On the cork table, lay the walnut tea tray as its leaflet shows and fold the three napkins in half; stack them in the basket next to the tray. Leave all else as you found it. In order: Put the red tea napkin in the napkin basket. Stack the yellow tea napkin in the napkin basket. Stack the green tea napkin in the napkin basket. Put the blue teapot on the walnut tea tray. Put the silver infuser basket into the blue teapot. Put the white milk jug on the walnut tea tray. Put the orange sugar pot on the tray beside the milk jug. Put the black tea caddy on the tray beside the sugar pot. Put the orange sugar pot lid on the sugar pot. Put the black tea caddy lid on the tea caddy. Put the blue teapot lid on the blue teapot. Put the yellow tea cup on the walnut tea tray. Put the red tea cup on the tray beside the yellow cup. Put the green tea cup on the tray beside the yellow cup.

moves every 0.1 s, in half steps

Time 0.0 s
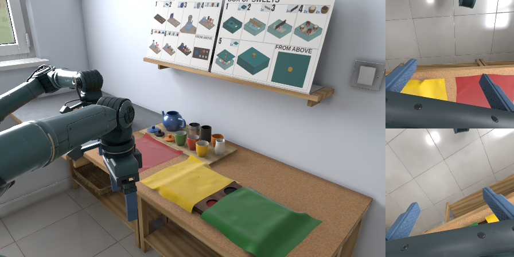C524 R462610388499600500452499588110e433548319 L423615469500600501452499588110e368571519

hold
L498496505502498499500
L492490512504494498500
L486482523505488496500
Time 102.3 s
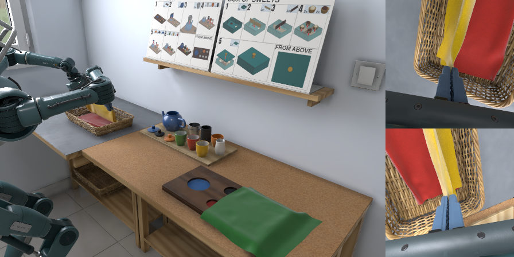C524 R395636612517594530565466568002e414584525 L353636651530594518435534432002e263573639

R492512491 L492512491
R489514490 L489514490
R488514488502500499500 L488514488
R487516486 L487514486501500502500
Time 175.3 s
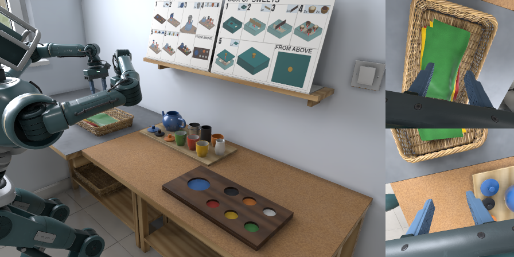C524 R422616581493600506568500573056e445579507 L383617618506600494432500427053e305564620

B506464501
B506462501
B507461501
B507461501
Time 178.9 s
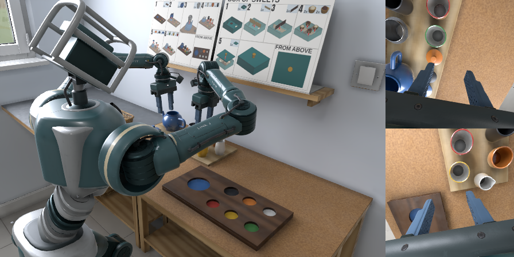C524 R510616523493600506567500575056e534579449 L471617559506600494433500426053e392564560

R510500487500506500500 L502502504499490498505
R515502480503508501500 L501504506500482496500
R519502474503510501500 L499506507500476496506
R522502466503512501500 L500504509500472496500
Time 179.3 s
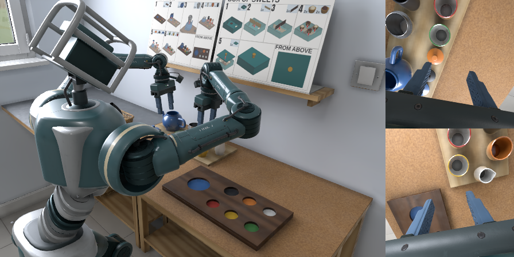C524 R513617519493600507570499571056e537579443 L471617560509599495441501419063e391564560

R525502463503514501500 L500506511500470496504
R527504462501516502500 L500506511499468494500
R529504461500516500503 L500506511499466494505
R527502462502516499500 L501506513501466493500
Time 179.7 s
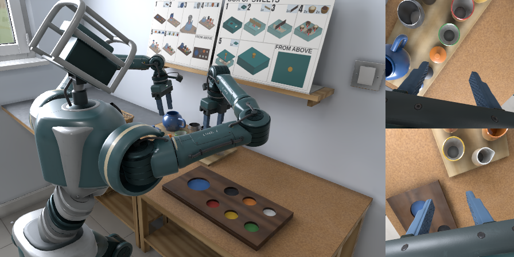C524 R519617511493599510578499563056e541581434 L471618562514599497462503408072e388565560

R527502462503514501500 L501506513501468493505
R529502461503514501500 L500506511499468494500
R529502461503516501500 L500506511500468496504e490492498
R527502462503516501500 L499506513500468496500e492492497
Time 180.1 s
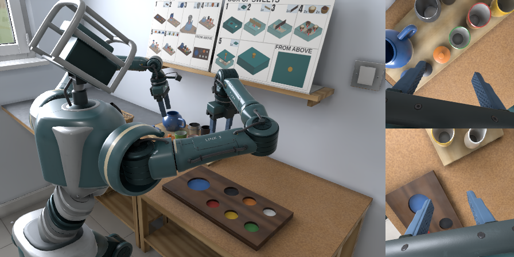C524 R526618502495599513585498552059e544582423 L471620565520598503490505401082e385564560

R527502462501514502500 L499506513499468494505e490496498
R527502462501514502500 L498506512499466494500
R527502462502516499500 L500506511499466494505
R529502461502516499500 L501506513501468493500
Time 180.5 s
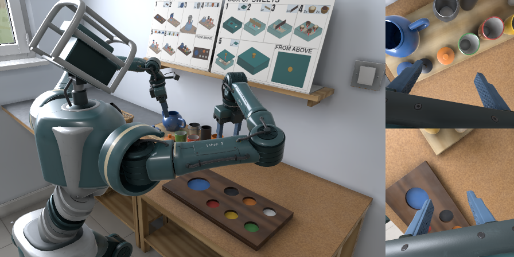C524 R532618493496599515591498542059e545584413 L471621567523597508516504401092e383563560

R527502462503514501503 L499506513502468495504
R527504462503514501500 L498506512500468496500
R529504461503516501500 L498506512499468494505
R529502461501516502500 L497506514499468494500
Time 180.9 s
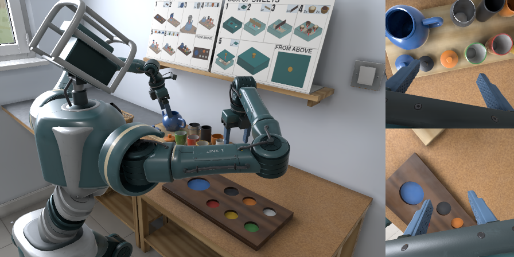C524 R539619485497598518595497531062e545586403 L471623570525596515540504408101e382563560

R527502462501514502500 L498506512499468494505
R527502462503514501500 L498506512501468493500
R527502462502516499500 L499506513500468496504
R529502461502516499500 L499506513500466496500
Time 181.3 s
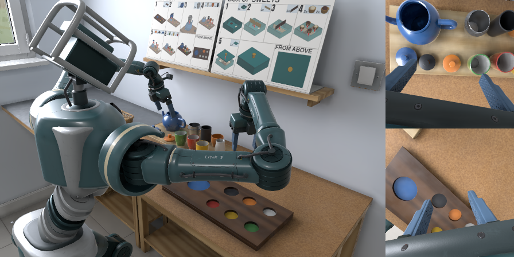C524 R545619476498598519598498519062e544588393 L470624573525595521561501421110e382563559

R529504461503516501500 L501508517500466496500e507490497
R527502462503516501500 L503510523502468495500e514490496
R527502462503514501500 L506510530503468497500
R529502461503514501500 L505512533504466498500
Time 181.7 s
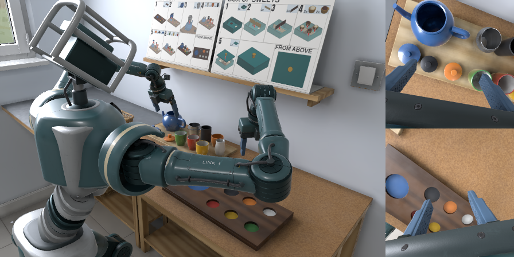C524 R550620469500598521600498509062e541589384 L471626577522594527578500437110e385561559

R529504461501516502503 L506514534504466500500
R527504462500516500500 L508514534504468498500
R529502461502514499500 L509512535504468498500
R529502461503514501500 L506512534506468498500
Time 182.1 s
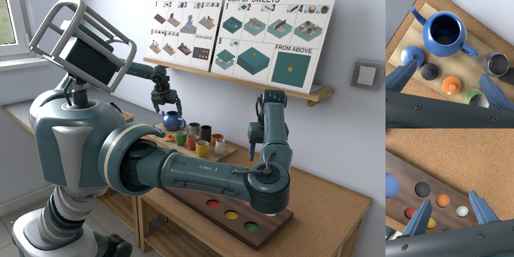C524 R558620459502597523600498496065e538590377 L472629586514592536592501462110e392561559

R529502461503516501500 L508512534506466498500
R527502462503516501500 L508512534504466498500
R527502462503514501500 L506512534504468498500e532522504
R524502465502514499500 L505512531504472498500e528522503
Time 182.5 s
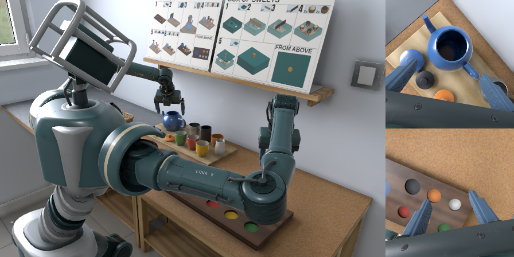C524 R564621451504597524599500484065e535591371 L474632594505591541599500486110e399564559

R522502471502512499500 L505510526504474498500e526514500
R516500478503508501500 L503506518503480501500
R511502484501506502500 L503506512502488499500
L501504506502494499500
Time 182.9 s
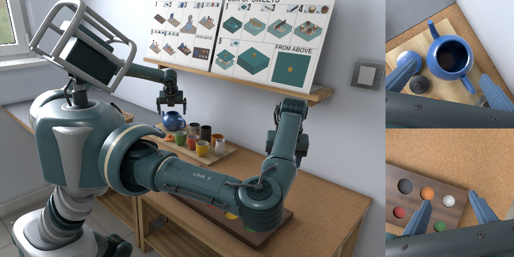C524 R568621446506596526597500478065e533592367 L474633598499590543600500501110e403566559

R501500497 L501502502
hold
L500500500
hold
L501502502
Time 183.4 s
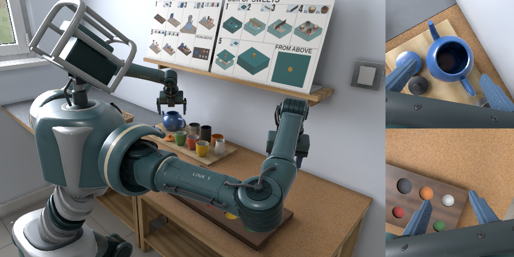C524 R568621445506597525597500477065e533592367 L474633598499590544600500503110e404566558

L501506502
L500512504
L501516506
L501520508
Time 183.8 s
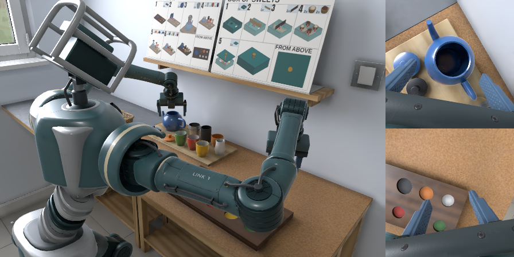C524 R568621445506597525597500477065e533592367 L474636599499590544600500503110e404568559

L501520508
L500518509
L501516506
L502512504
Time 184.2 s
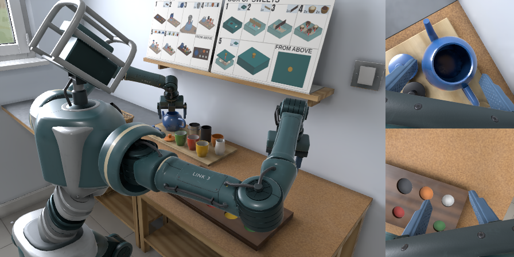C524 R568621445506597525597500477065e533592367 L475640601499590544600500502110e405570559

L502508504
L499504503
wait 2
L500500500
hold
L501502502
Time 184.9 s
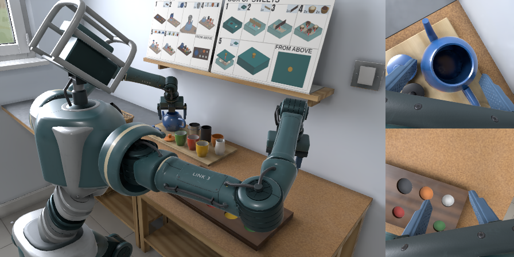C524 R568621445506597525597500477065e533592367 L475641601499590544600500502110e405571560

L501504502
L501506502
L500508504
L500510504
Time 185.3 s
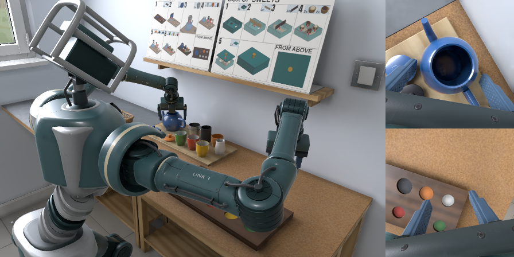C524 R568621445506597525597500477065e533592367 L475642602499590544600500502110e406571560

L500510504
L500510504
L501510506
L501510506
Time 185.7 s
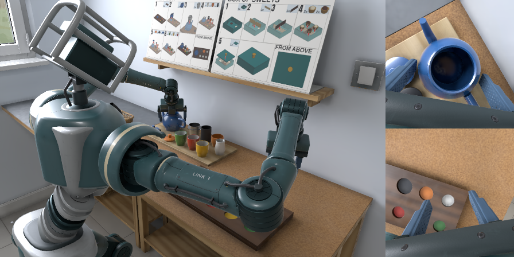C524 R568621445506597525597500477065e533592367 L475644603499590544600500502110e406573560

L500510504
L500510504
L500510504
L500510504
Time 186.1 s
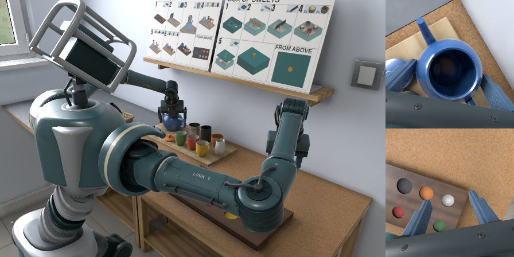C524 R568621445506597525597500477065e533592367 L475647604499590544600500502110e407574560

L501510506
L501510506
L500510504
L500510504
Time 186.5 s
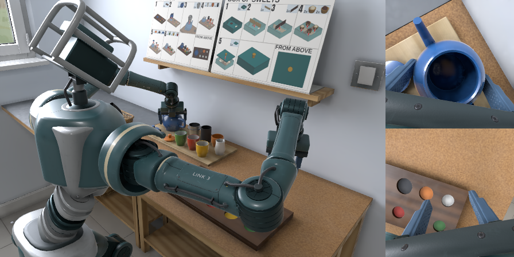C524 R568621445506597525597500477065e533592367 L475649605499590544600500502110e407576561

L501510506
L502510504
L501508502e500516504
L499504503e493514505
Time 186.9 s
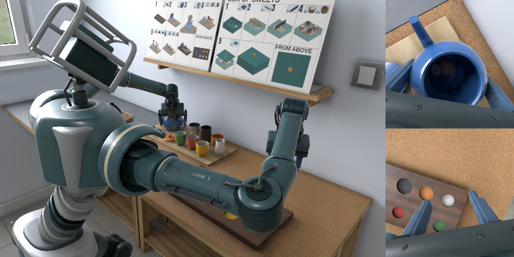C524 R568621445506597525597500477065e533592367 L475651606499590544600500502110e407578561

L499502503e497508503
hold
hold
hold
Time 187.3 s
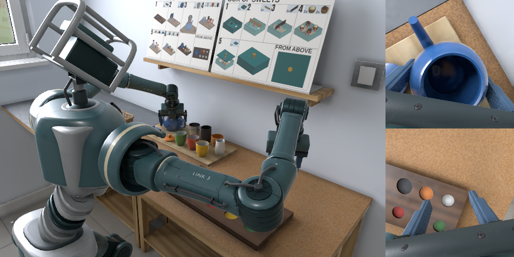C524 R568621445506597525597500477065e533592367 L475651606499590544600500502110e407579561

L500500500498500501495
hold
hold
L500500500502500499494
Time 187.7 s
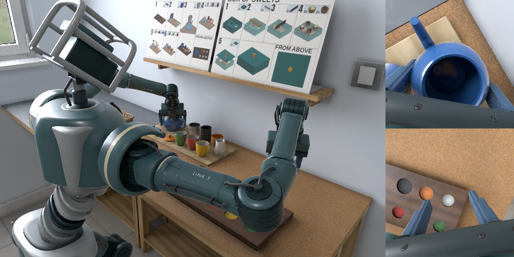C524 R568621445506597525597500477065e533592367 L475651607499590543600500502105e407579561

hold
L500500500499500498492
L500500500499500498490
hold
hold
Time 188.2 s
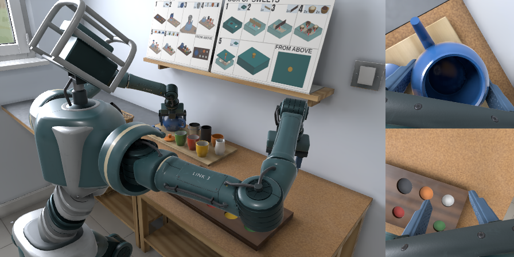C524 R568621445506597525597500477065e533592367 L475651607499590544600500502105e407579561

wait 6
L500498500
L499496498
L499492498
L499486498
L498482496
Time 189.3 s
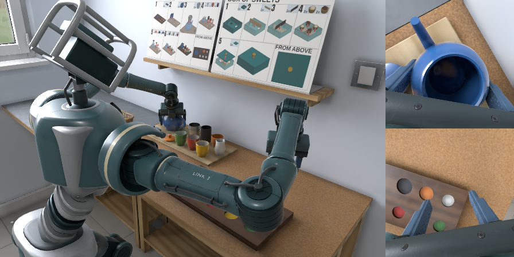C524 R568621445506597525597500477065e533592367 L474650606499590544600500502105e406578561

R500500500 L498482496
L497480497
L497482497
L499488498
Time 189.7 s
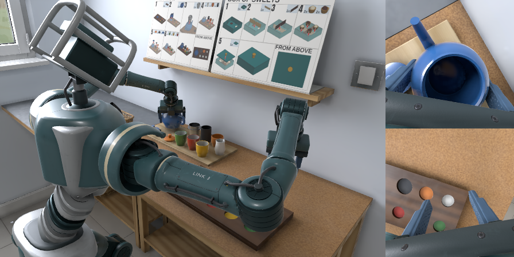C524 R568621445506597525597500477065e533592367 L474647606499590544600499502105e405576561

L499492498
hold
hold
hold
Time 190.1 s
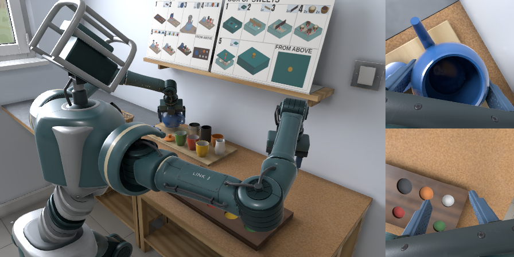C524 R568621445506597525597500477065e533592367 L474646605499590544600499502105e405576561

L496490495
L491482489
L485472485501500502500
L482466477
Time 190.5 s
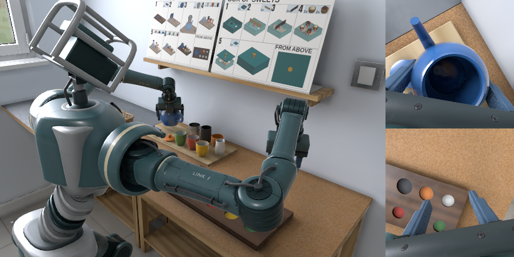C524 R568621445506597525597500477065e533592367 L472643603499590544600500502105e402574561

L477464471500502500500
L473464464500506500500
L470468456500510500500
L470472452498512501500
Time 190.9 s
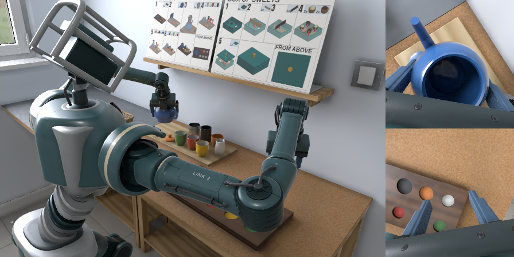C524 R568621445506597525597500477065e533592367 L465635594502590544600500497105e393569561

L472476451498514501500
L474478450501516502500e461482495
L478484449501518502500e466482493
L484488448500520500500
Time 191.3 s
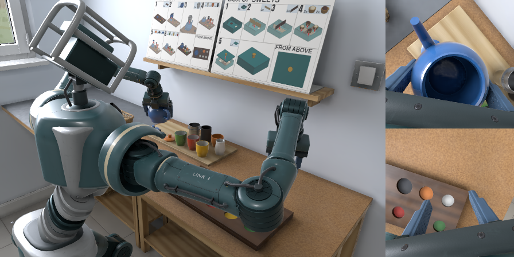C524 R568621445506597525597500477065e533592367 L460631583507590543599500484105e384565561

L492492447500522500500
L500494445500526500500
L504496444500526500500
L504498444498526501500
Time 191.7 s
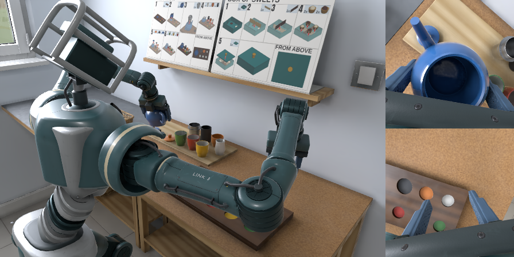C524 R568621445506597525597500477065e533592367 L460630571515590541594500465105e380564560

L502500445498526501500
L504498444500526500500
L504498444500528500500e498492496
L502500445500528500500e498490496
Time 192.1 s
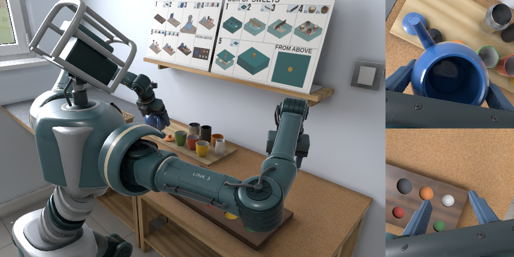C524 R568621445506597525597500477065e533592367 L461630558523590537584500446105e379563560

L502500445500526500500
L504498444500526500500
L503498442500526500500
L503498442500526500500
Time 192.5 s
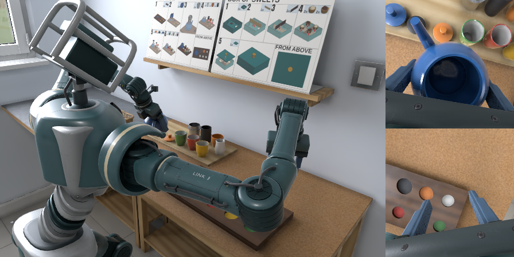C524 R568621445506597525597500477065e533592367 L462630547529590532573501432105e380562559

L504498444500526500500
L508500444498526501500
L517502445498524501500e526490495
L524502446500522500500e538486492
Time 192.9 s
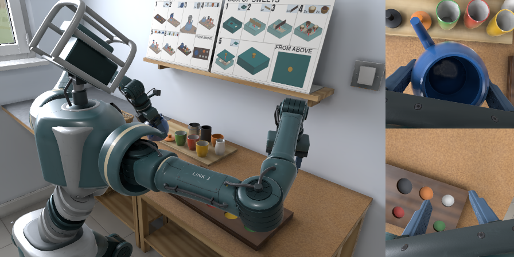C524 R568621445506597525597500477065e533592367 L465631533535590525557500418105e384561559

L532502447499520498500e546488491
L534504448499518498500
L536506447500518500500
L536506447500518500500
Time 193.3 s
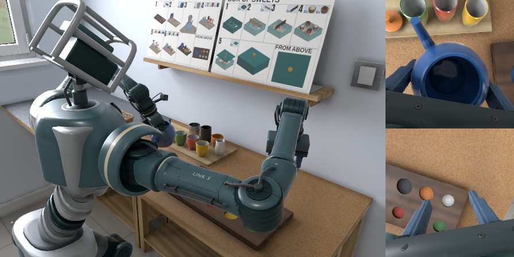C524 R568621445506597525597500477065e533592367 L473632522539590520545501411105e396559557

L536506447500518500500
L536504447499518498500
L536504447499518498500e551498482
L536504447498518501500e551496478
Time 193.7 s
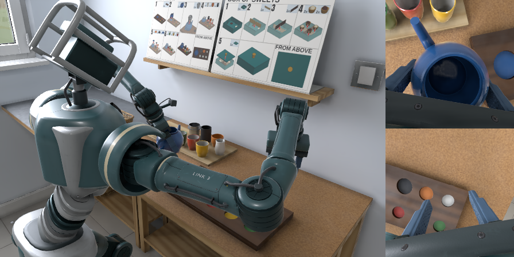C524 R568621445506597525597500477065e533592367 L482634510541590514532500405105e408559554

L536504447498518501500
L534504448500518500500
L534504448499518498500
L536506447499518498500
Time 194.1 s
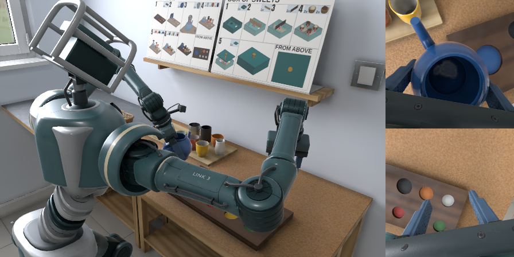C524 R568621445506597525597500477065e533592367 L490635499543590508519500402105e419560549

L536506447500518500500
L534504448500518500500e544504470
L535506450499518498500e540506472
L536510452499516498500e542512471
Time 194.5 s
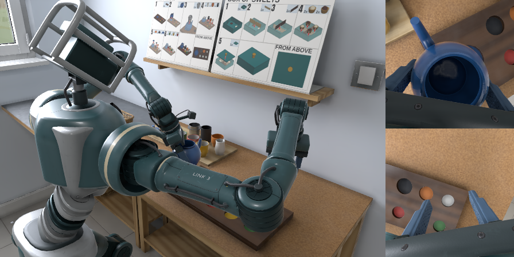C524 R568621445506597525597500477065e533592367 L498637488544590502505500400105e430561543

L535518454500510500500e544516470
L534524459e544518466
L531526467e538518468
L527524473e532518473
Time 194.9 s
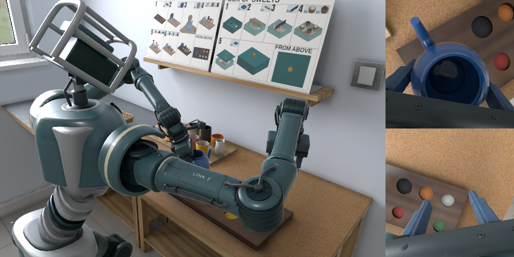C524 R568621445506597525597500477065e533592367 L506643479543590501502500400105e439566535

L522516480e523514482
L513510486e514510487
L506504493e506504493
L501500497e501500497
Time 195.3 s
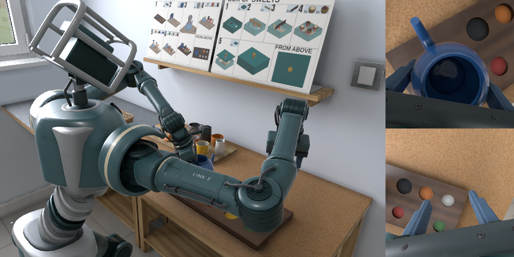C524 R568621445506597525597500477065e533592367 L508645477543590501502500400105e443568532

Le500498500
hold
hold
L500502500
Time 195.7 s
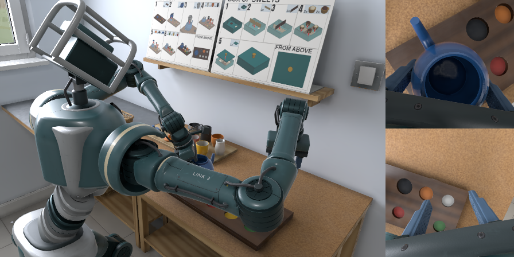C524 R568621445506597525597500477065e533592367 L508645477543590501502500400105e443568532

L500504500
L500506500
L498506501
L498506501497500499500
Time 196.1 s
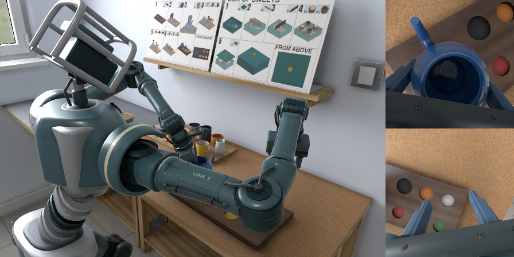C524 R568621445506597525597500477065e533592367 L508647477544590501502500400105e444569532

L498504501
L500504500500500500500
L500504500
L500504500
